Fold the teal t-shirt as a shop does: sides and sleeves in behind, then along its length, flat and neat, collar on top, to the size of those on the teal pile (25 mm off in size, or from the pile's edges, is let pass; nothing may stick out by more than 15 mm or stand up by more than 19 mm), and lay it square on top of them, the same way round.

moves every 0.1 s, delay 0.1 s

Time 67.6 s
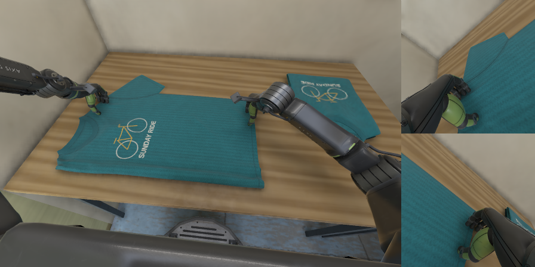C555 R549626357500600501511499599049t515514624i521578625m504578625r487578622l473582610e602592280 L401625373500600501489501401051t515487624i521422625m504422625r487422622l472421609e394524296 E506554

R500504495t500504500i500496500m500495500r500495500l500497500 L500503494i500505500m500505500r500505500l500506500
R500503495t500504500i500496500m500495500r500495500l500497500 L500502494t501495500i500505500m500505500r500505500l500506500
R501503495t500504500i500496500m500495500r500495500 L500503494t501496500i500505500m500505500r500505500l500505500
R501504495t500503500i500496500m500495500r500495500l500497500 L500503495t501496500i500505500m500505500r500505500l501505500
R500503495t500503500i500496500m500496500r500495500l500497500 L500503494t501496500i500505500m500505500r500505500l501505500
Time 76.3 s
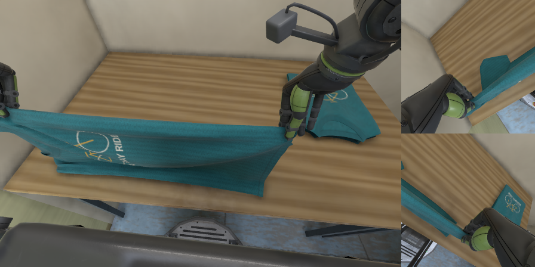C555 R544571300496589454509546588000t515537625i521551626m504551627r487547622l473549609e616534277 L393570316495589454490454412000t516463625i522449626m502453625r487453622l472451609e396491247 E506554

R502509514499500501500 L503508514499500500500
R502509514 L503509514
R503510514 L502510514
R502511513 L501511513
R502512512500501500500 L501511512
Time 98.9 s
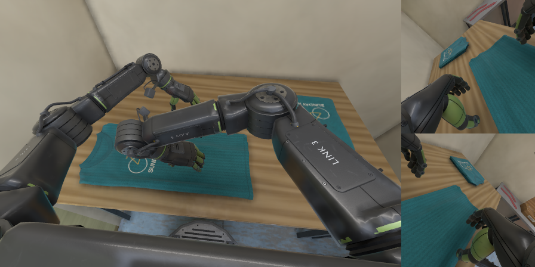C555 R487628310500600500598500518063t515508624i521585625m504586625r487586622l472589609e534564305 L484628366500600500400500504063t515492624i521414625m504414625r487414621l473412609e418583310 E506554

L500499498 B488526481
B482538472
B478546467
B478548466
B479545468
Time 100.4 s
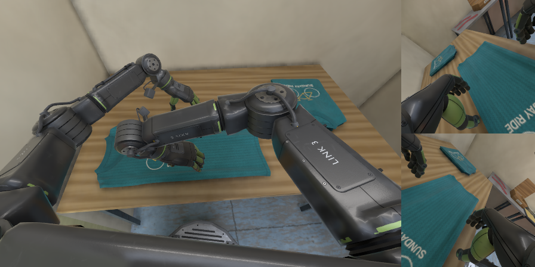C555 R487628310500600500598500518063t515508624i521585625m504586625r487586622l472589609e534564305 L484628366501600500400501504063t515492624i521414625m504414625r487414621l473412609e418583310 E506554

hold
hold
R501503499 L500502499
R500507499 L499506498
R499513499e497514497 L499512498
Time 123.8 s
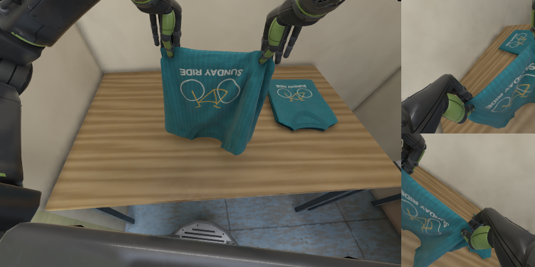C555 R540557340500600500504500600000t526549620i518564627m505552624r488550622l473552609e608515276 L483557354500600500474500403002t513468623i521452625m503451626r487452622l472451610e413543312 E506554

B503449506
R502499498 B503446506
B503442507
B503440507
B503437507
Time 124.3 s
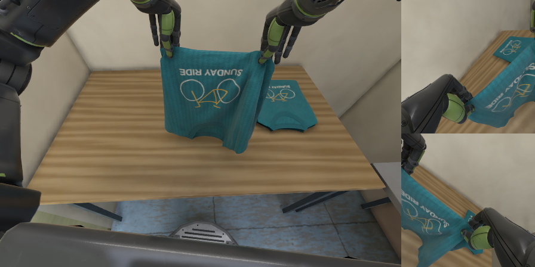C555 R539557340500600500504500600000t526549620i518564627m505552624r488550622l473552609e605515276 L482557354500600500474500403002t513468623i521452625m503451626r487452622l472451610e411543312 E506554

B503436507
B503435507
B503436507
B504437507
B504438507
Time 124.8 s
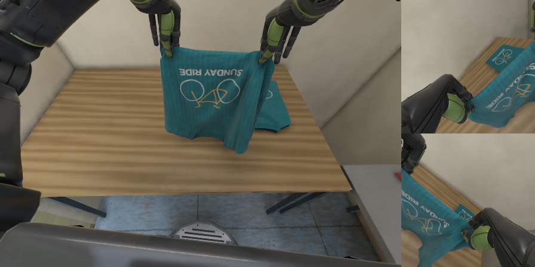C555 R539557340500600500504500600000t526549620i518564627m505552624r488550622l473552609e608515277 L482557354500600500474500403002t513468623i521452625m503451626r487452622l472451610e413543312 E506554

B503440507
B503443506
B503446506
B502451506
B502455505
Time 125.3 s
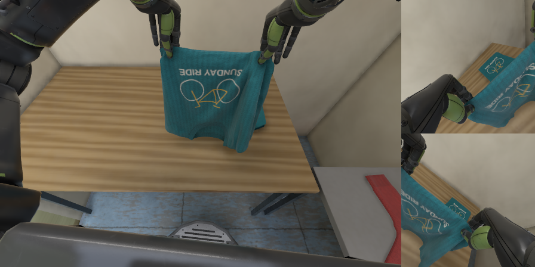C555 R539557340500600500504500600000t526549620i518563627m505552624r488550622l473552609e607515277 L482557354500600500474500403002t513468623i521452625m503451626r487452622l472451610e412543312 E506554

L497499499 B502460504
B502465504
B501472504
B501479503
B501485501
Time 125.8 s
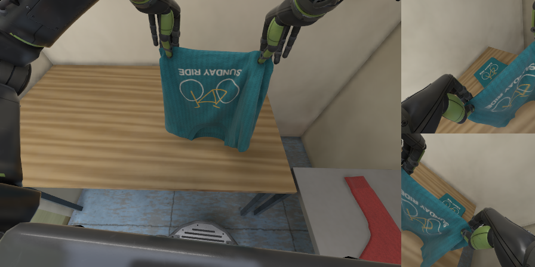C555 R539557340500600500504500600000t526549620i518563627m505552624r488550622l473552609e604514277 L482557354499600500474500403002t513468623i521452625m503451626r487452622l472451610e410543312 E506554

B501491501
hold
hold
hold
hold
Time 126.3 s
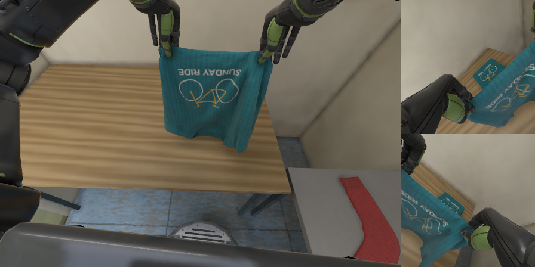C555 R539557340500600500504500600000t526549620i518563627m505552624r488550622l473552609e605514276 L482557354500600500474500403002t513468623i521452625m503451626r487452622l472451610e410543312 E506554

hold
hold
R501500498499499500500 L501499498499500500500
R501500497498498500500 L501500496498500501500
R501500496496497499500 L501501494496499501500
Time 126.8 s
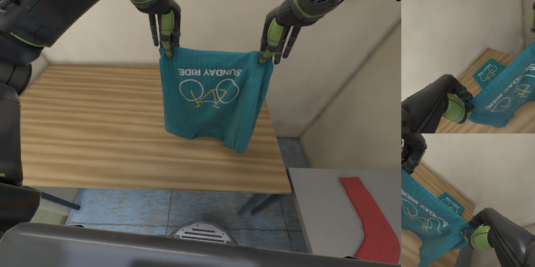C555 R539557340500600499503501600000t526549620i518563627m505552624r488550622l473552609e605515276 L482557354500600499474499403002t513468623i521452625m503451626r487452622l472451610e411543313 E506554

R502501495494495499500 L502502493495499501500
R502502494493494499500 L502503492494499502500
R503503493493494499500 L503503491493500502500e504494501
R504503493492494499500 L503503491492499502500e503491500
R503502493492494498500 L502503490492499502500e505492501
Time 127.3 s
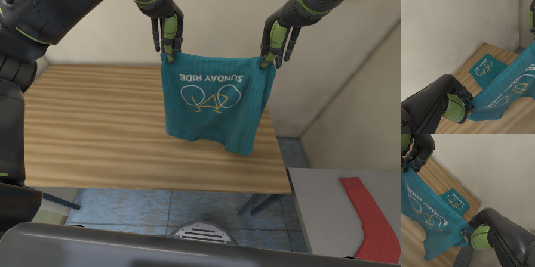C555 R541559337502599487493513599000t526549620i518563627m505551624r488550622l473552609e606517277 L483559350497599488475487404002t513468623i521452625m503451626r487452622l472451610e413541313 E506554

R502502493492493498500 L502503490492499502500e505493501
R502503493492493499500 L503504491492499502500e505494501
R503503493492494499500 L503504491492499502500e505495501
R504502494492494499500 L503503491493499502500e505495501
R503502493492493498500 L502504491493499502500e505495501
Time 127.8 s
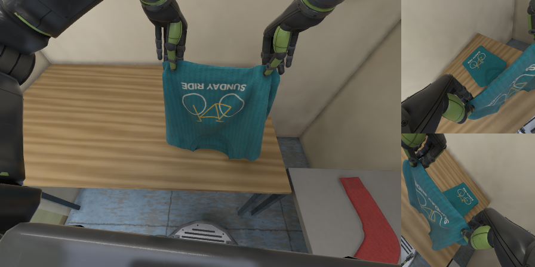C555 R542561333507596473482528594000t526550620i518563626m505551624r488550622l473552609e605518279 L485562345493596472478472407002t513468623i521452625m503451626r487452622l472451610e416537314 E506554

R502503493493494498500 L502504491493499502500e506494501
R502503493493494499500 L502503492493499502500e504494500
R502502494494495499500 L502502492494499501500e504494500
R501501495495496499500 L501501494495500501500e503495500
R500500497 L500501496497500501500e502496500
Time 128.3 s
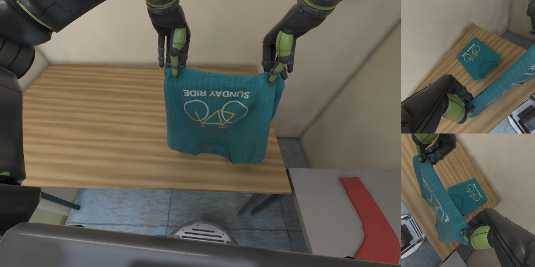C555 R544563330513592462472540587000t526550620i518563626m505551624r488550622l473552609e604519281 L486564340491592461481460411002t513468623i521452625m503451626r487452622l472451610e418534314 E506554

R500500498499499500500 Le502497500
hold
hold
R500498499
hold
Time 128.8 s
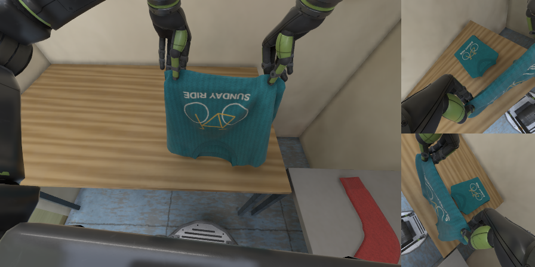C555 R544563330513591460471542586000t527550620i518563626m505551624r488550622l473552609e604520281 L486564340490591459481458411002t513468623i521452625m503451626r487452622l472451610e418533313 E506554

hold
hold
hold
hold
hold
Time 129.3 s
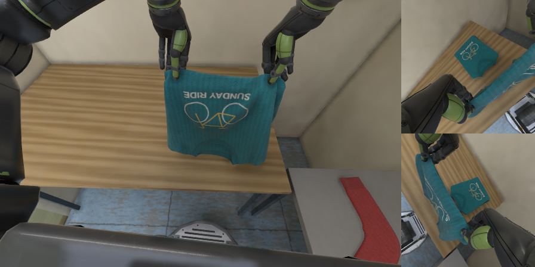C555 R544563330513591460471542586000t527550620i518563626m505551624r488550622l473552609e604520281 L486564340490591459481458411002t513468623i521452625m503451626r487452622l472451610e418533313 E506554

hold
hold
hold
hold
hold
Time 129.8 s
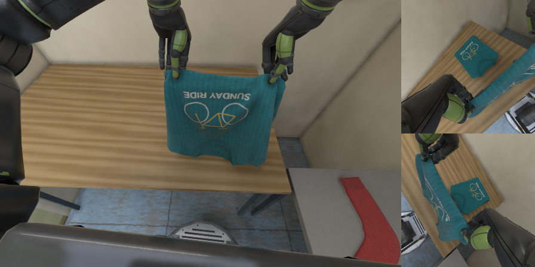C555 R544563330513591460471542586000t527550620i518563626m505551624r488550622l473552609e604520281 L486564340490591459481458411002t513469623i521452625m503451626r487452622l472451610e418533313 E506554

hold
hold
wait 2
R499501499 L499502498
R498505499 L498505498
R497509499 L497509499499500499500
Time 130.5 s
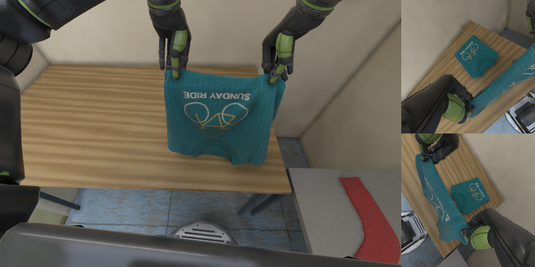C555 R544564330513591460471542586000t527550620i518563626m505551624r488550622l473552609e604520281 L486565340490591459481458411002t513469623i521452625m503451626r487452622l472451610e417534313 E506554

R497512499 L497513500
R497515500 L496515500
R497515501499500499500 L497515500
R498515501 L498515501
R498514501 L498515501
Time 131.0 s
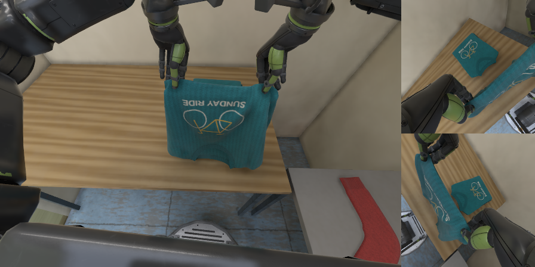C555 R542571330514590459471543586000t527550620i518563626m505551624r488550622l473552609e604523283 L485573340491591458480458412002t513469623i521452625m503451626r487452622l472451610e415539313 E506554

R499514502 L498515502
R500514504 L500514503
R501513506 L500513506
R501512508e497504505 L500512509
R500512511e495504506 L501512510
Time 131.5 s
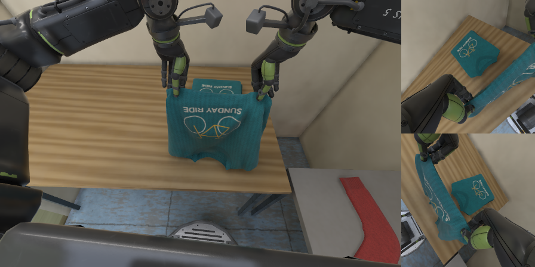C555 R542580333514590459471543586000t527550620i518563626m505551624r488550622l473552609e603527285 L485581343491591458480457412002t513469623i521452625m503451626r487452622l472451610e414543314 E506554

R500511511 L501511511
R501508509 L500508509
R501504506 L500504506
L500501502
R500500499
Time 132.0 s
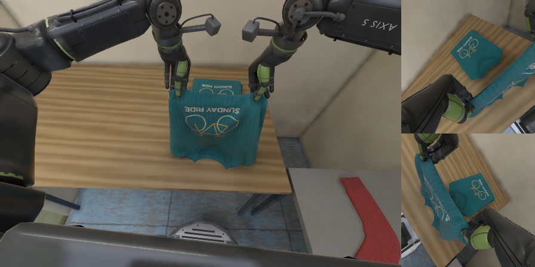C555 R543584338514590459471543586000t527550620i518563626m505551624r488550622l473552609e602529287 L485586348491590458480457412002t513469623i521452625m503451626r487452622l472451610e416545315 E506554

hold
hold
hold
B506500500
B517500500
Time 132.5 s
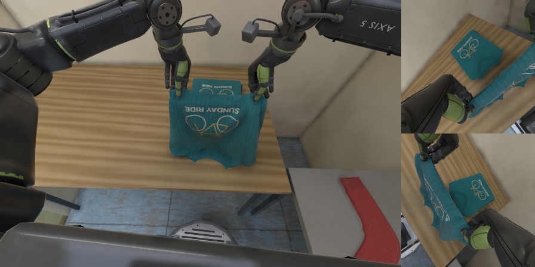C555 R543585339514590460471543586000t527550620i518563626m505551624r488550622l473552609e602529288 L485586348491591459480458412002t513469623i521452625m503451626r487452622l472451610e416545316 E506554

B528500500
B536500500
B538500500
R500499501 B535500500
B524500500
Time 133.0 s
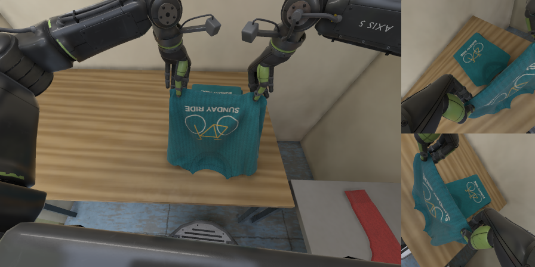C555 R543585339514590459471543585000t527550620i518563626m505551624r488550622l473552609e602529289 L485587349491590458481457412002t513469623i521452625m503451626r487452622l472451610e416545316 E506554

B510500500
hold
hold
hold
hold
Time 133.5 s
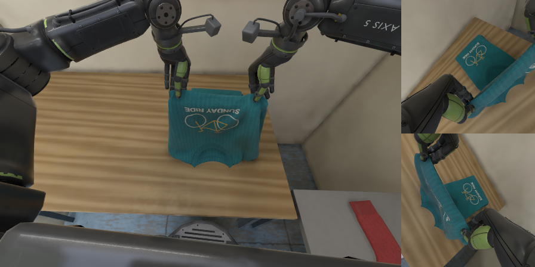C555 R543584337514591460471542586000t527550620i518563626m505551624r488550622l473552609e602528287 L485586347491591459480458411002t513469623i521452625m503451626r487452622l472451610e415545315 E506554

hold
hold
hold
R500497495501500500500
hold
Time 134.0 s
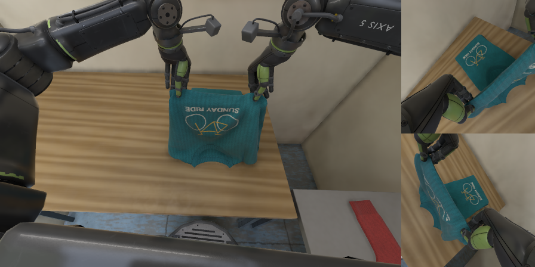C555 R543585338514590459471543586000t527550620i518563626m505551624r488550622l473552609e602528287 L485586348491590458480457412002t513469623i521452625m503451626r487452622l472451610e416545314 E506554

R500499499500500500500
hold
hold
hold
hold
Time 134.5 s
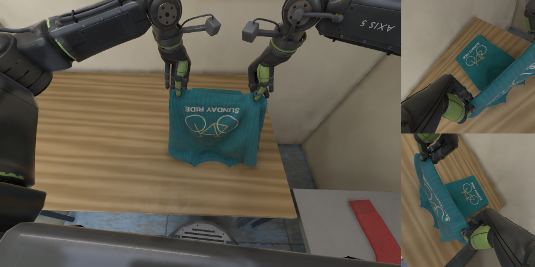C555 R543585339514590460471543586000t527550620i518563626m505551624r488550622l473552609e602529287 L485586348491591458480458412002t513469623i521452625m503451626r487452622l472451610e416545315 E506554

hold
hold
L500499499
hold
hold
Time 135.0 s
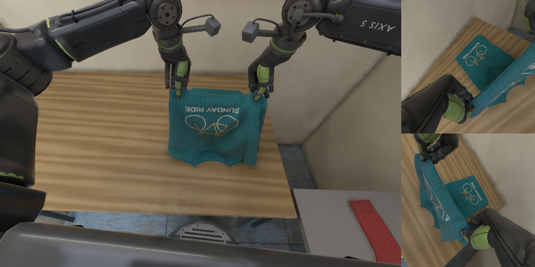C555 R543585339514590460471543586000t527550620i518563626m505551624r488550622l473552609e602529288 L485586348491591459480458412002t513469623i521452625m503451626r487452622l472451610e416545315 E506554

hold
hold
hold
hold
hold
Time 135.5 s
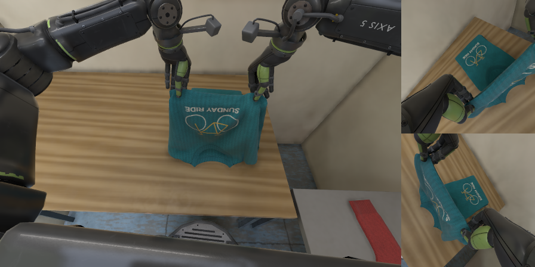C555 R543585339514590460471543586000t527550620i518563626m505551624r488550622l473552609e602529288 L485586348491591458480458412002t513469623i521452625m503451626r487452622l472451610e416545315 E506554

hold
hold
hold
hold
hold
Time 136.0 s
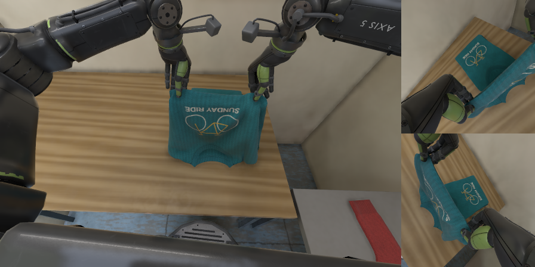C555 R543585339514590460471543586000t527550620i518563626m505551624r488550622l473552609e602529288 L485586348491591458480458412002t513469623i521452625m503451626r487452622l472451610e416545315 E506554

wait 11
B502500500
B510501500
R500499499 B521503501
B532504501
B538504501
B537504501
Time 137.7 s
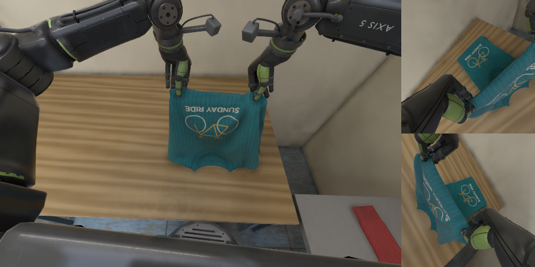C555 R543584340514591460471542586000t527550620i518563626m505551624r488550622l473552609e602529292 L485586349491591459481458411002t513469623i521452625m503451626r487452622l472451610e417545319 E506554

B528504501
B516502500
hold
hold
hold
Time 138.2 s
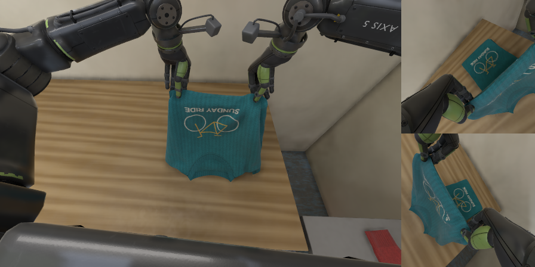C555 R543584337514590460471543586000t527550620i518563626m505551624r488550622l473552609e603528285 L485586347491591458480458412002t513468623i521452625m503451626r487452622l472451610e416545313 E506554

hold
hold
hold
hold
hold
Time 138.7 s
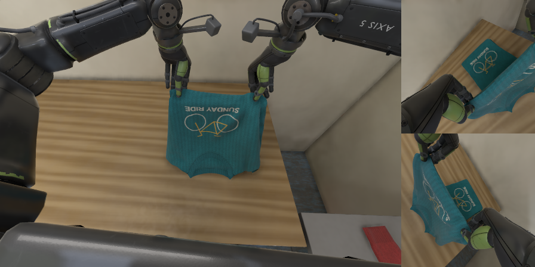C555 R543585339514590459471543585000t527550620i518563626m505551624r488550622l473552609e602529287 L485587348491590458480457412002t513468623i521452625m503451626r487452622l472451610e416545314 E506554

hold
hold
hold
hold
L500500500
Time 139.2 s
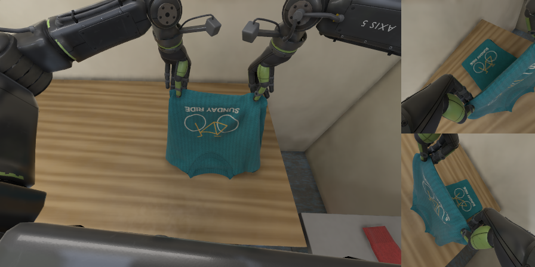C555 R543584339514590460471543586000t527550620i518563626m505551624r488550622l473552609e602529288 L485586348491591459480458412002t513468623i521452625m503451626r487452622l472451610e416545315 E506554

hold
hold
hold
hold
hold
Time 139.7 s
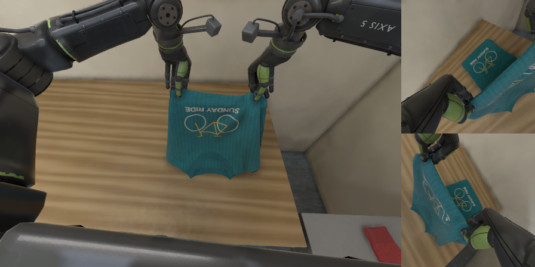C555 R543585339514590460471543586000t527550620i518563626m505551624r488550622l473552609e602529287 L485586348491591458480458412002t513468623i521452625m503451626r487452622l472451610e416545315 E506554

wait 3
R500502500 L500501500
R501505503 L501504503
R503508506501500500500 L502508506501500500500
R504511508502501501500 L504511508
R504514511502501501500 L504515511502500500500
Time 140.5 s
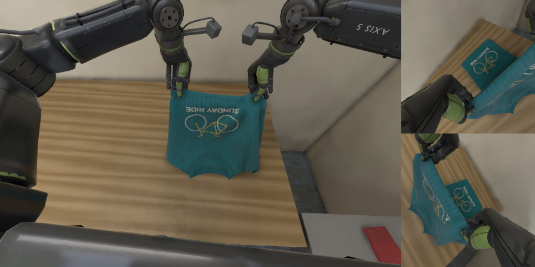C555 R544587340514591460471542586000t527550620i518563626m505551624r488550622l473552609e602530288 L486589350491591459480458411002t513468623i521452625m503451626r487452622l472451610e417546316 E506554

R505517513502501500500 L504517514502500500500
R505518515502501500500 L504518515502500499500
R504519515502501501500 L504518515503500499500
R503518516503501501500 L503518516503500500500
R503518516503501501500 L503517516503500500500
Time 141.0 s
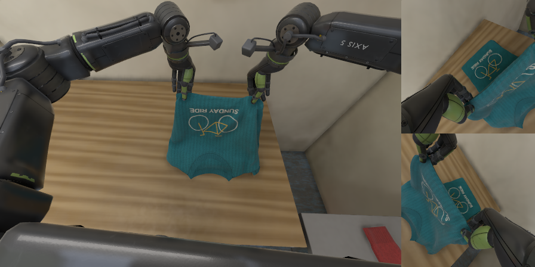C555 R546598349512592463472539588000t527550620i518563626m505551624r488550622l473552609e601537291 L489600359492592463480462410002t513468623i521452625m503451626r487452622l472451610e422552317 E506554

R503518516503501501500 L503518516503500499500
R503518516504502501500 L503518516504500499500
R503517516504502501500 L503517516504500499500
R503517516504502501500 L502516517504500499500
R503517517504502501500 L502516517504500499500
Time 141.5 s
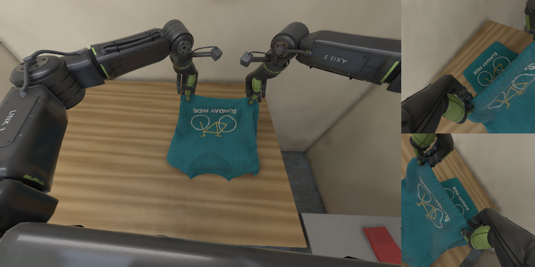C555 R548608359509594468474533591000t527550620i518563626m505551624r488550622l473552609e599543294 L491610369493594468480467408002t513468623i521452625m503451626r487452622l472451610e426558318 E506554

R502517517504502501500 L502516517504500499500
R502516517504501501500 L502516517504500499500e511505502
R501516517503501501500 L501516516503500500500e513506502
R501513515503502501500 L501512514503500499500e512507502
R501510512503502500500 L501510512503500499500
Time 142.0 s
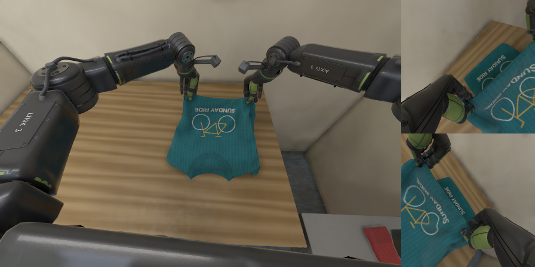C555 R549617368507596474476527593000t527550620i518563626m505550623r488550622l473552609e595549296 L492618378494596473479473406002t513468623i521452625m503451626r487452622l472451610e431560319 E506554

R500507508502501500500 L500507509
R500504505 L500505505502500500500
R500501502501500500500
hold
R500499498501500500500
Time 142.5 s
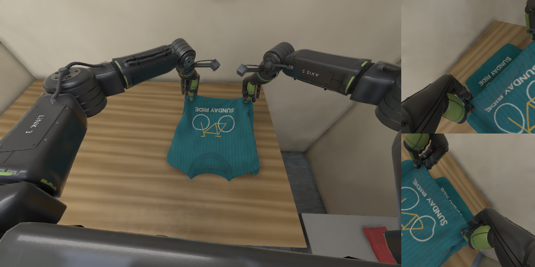C555 R550622373506597476477525594000t527550620i518563626m505550623r488550622l473552609e593552298 L492623383495597476479476405002t513468623i521452625m503451626r487452622l472451610e433563319 E506554

L499498499
hold
R499498499
hold
R499498499
R499498499
hold
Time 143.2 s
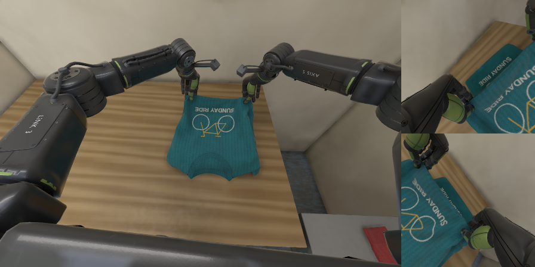C555 R550622373506597477477524594000t527550620i518563626m505550623r488550622l473552609e593552298 L492623383495597477479476405002t513468623i521452625m503451626r487452622l472451610e433563319 E506554

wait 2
R499497497 L499497497
R499494495499500500500 L499495495499500500500
R500491493 L499492493
R499490491499499500500 L499490490499500500500
R498487488498499499500 L498488488498500501500
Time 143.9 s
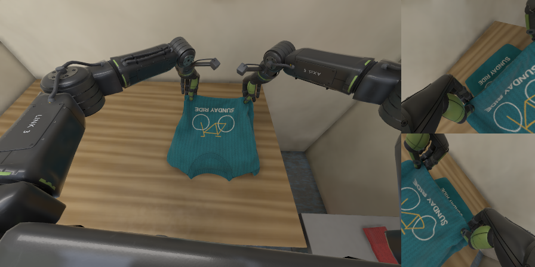C555 R549619371506597476477525594000t527550620i518563626m505550623r488550622l473552609e594550297 L492621381495597476479475405002t513468623i521452625m503451626r487452622l472451610e431562319 E506554

R498485486497499499500 L498485486497500501500
R499483484497499499500e504487496 L497483484497500501500
R499481482497499499500 L497481483497500501500
R498480482497499499500 L498481482497500500500
R498480482497498499500 L498480482497500500500
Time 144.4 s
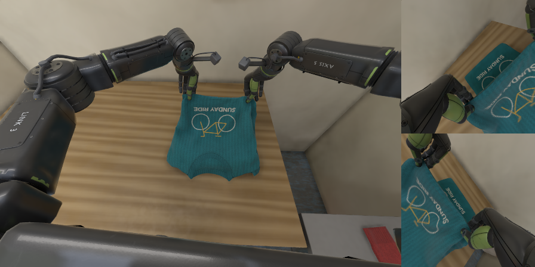C555 R549611363508595471475530592000t527550620i518563626m505550623r488550622l473552609e597543294 L491612373493595471479470407002t513468623i521452625m503451626r487452622l472451610e427557318 E506554

R498481482497498499500 L497481482496500501500
R498480482497499499500 L498481482496500501500
R498480482496499499500 L498481483497500501500
R498480482496498499500e500495500 L498481482497500501500e496488499
R498481481e504491495 L498481482497500501500
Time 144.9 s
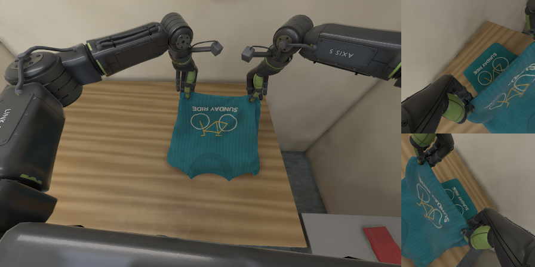C555 R547600354511593466473536589000t527550620i518563626m505550623r488550622l473552609e600538292 L490602364492594465480465409002t513468623i521452625m503451626r487452622l472451610e423552318 E506554

R499481481498499500500e505488493 L498480482498500500500
R499480482 L498480482498500500500
R498479482 L497479482
R498479483499500499500 L498480482
R498480483498500499500 L498480483499500500500
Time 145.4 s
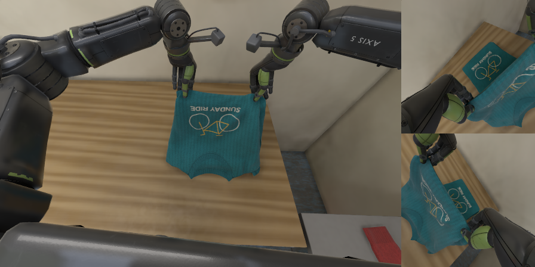C555 R547590344511593464472538588000t527550620i518563626m505550623r488550622l473552609e604532287 L489592355492592463480462410002t513468623i521452625m503451626r487452622l472451610e419547316 E506554

R499480482 L498480483498500501500
R499480482499500500500 L498479482
R499479482 L498479482499500500500
R498480482499499499500 L498481482
R498481482498499499500 L498481482498500500500
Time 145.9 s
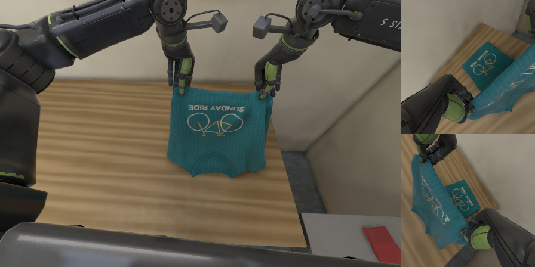C555 R546580335512592462472540587000t527550620i518563626m505550623r488550622l473552609e606527283 L488581345491592461480460411002t513468623i521452625m503451626r487452622l472451610e417543315 E506554

R498481481 L498481482
R498482481 L498482481
R498483481499500500500e502490492 L499483480499500500500e497489497
R498483479499500501500 L498483480499500499500
R498483479499500503500 L498483479499500497500
